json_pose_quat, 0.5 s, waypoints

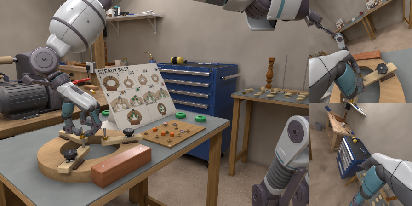R 599 53 573, 0 0 -100, 100 0 0, 119, tips 21 -14 152, 30 130 154, 6 130 155. L -167 849 92, 1 1 -100, 17 99 1, 1, tips 24 -41 133, 27 -71 136, 9 -55 81. Base. Camera -887 663 373, 97 -5 -24, -5 -100 0
{"right": {"position": [0.599, 0.053, 0.573], "rotation": [0.001, 0.707, 0.707, 0.001], "gripper": 0.119, "thumb": [0.021, -0.014, 0.152], "index": [0.030, 0.130, 0.154], "middle": [0.006, 0.130, 0.155]}, "left": {"position": [-0.167, 0.849, 0.092], "rotation": [0.004, 0.083, 0.996, 0.004], "gripper": 0.001, "thumb": [0.024, -0.041, 0.133], "index": [0.027, -0.071, 0.136], "middle": [0.009, -0.055, 0.081]}, "base": [0.000, 0.000, 0.000]}

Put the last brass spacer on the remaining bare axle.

{"left": {"position": [-0.168, 0.849, 0.068], "gripper": 0.000, "thumb": [0.024, -0.045, 0.132], "index": [0.028, -0.067, 0.133], "middle": [0.009, -0.055, 0.080]}}
